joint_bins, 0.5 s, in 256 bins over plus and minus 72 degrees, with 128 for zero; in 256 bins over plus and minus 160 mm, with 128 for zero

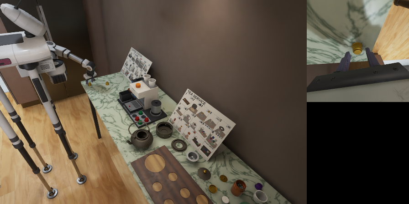R joints -91 106 106 140 102 89 27, 499 221 40, -10 40 -91, -97 -24 0, 46. Torso joints 669. Base. Camera 184 -1313 964, 46 64 -62, 83 -55 4

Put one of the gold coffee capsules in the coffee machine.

129 126 132 127 132 127 127 107 128 128 128 128
